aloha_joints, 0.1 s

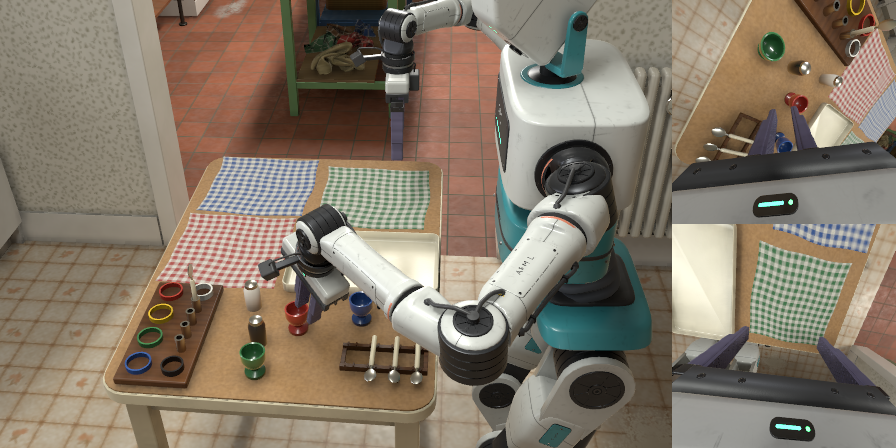R joints 92 74 -79 130 99 -99 57, 331 -298 169, 0 0 -100, 0 -100 0, 128. L joints 73 60 -74 110 -92 71 -91, 477 195 104, 18 -35 -92, 62 -69 38, 27. Torso joints 365. Base. Camera 294 1223 1017, 10 -81 -58, -99 -9 -5
[1.277, 1.039, -1.296, 1.917, -1.603, 1.245, -1.591, 0.21, 1.609, 1.297, -1.385, 2.274, 1.724, -1.733, 0.990, 1.00, 0.365, 0.000, 0.000, 0.000]

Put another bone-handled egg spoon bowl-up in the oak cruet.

[1.247, 1.082, -1.281, 1.922, -1.525, 1.231, -1.534, 0.21, 1.609, 1.297, -1.385, 2.273, 1.724, -1.733, 0.990, 1.00, 0.365, 0.000, 0.000, 0.000]
